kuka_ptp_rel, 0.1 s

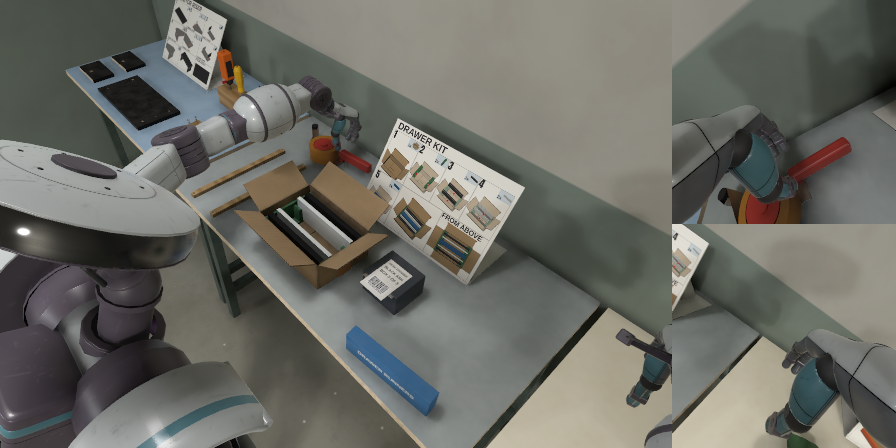R joints 107 75 -80 98 78 -57 20, 757 -495 236, 0 2 -100, 100 10 1, 85, tips 21 5 153, 30 110 155, 6 110 155. L joints 91 45 -59 50 63 -53 8, 962 550 86, 0 0 -100, -99 -11 0, 46, tips 21 -25 153, 30 -91 154, 6 -92 155. Torso joints 463. Base. Camera 93 -436 1009, 45 54 -71, 76 -65 0

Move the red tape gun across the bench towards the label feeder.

R: PTP_REL {A1 -0.01, A2 -0.04, A3 -0.01, A4 -0.06, A5 0.01, A6 0.00, A7 -0.02}
R: GRIP(84.9)
L: PTP_REL {A1 -0.48, A2 0.12, A3 -0.76, A4 0.60, A5 -0.49, A6 1.03, A7 0.95}
L: GRIP(38.0)
L: SET_thumb({thumb_x 0.0, thumb_y -1.0, thumb_z 0.0})
L: SET_index({index_x 0.0, index_y 2.0, index_z 0.0})
L: SET_middle({middle_x 0.0, middle_y 1.0, middle_z 0.0})
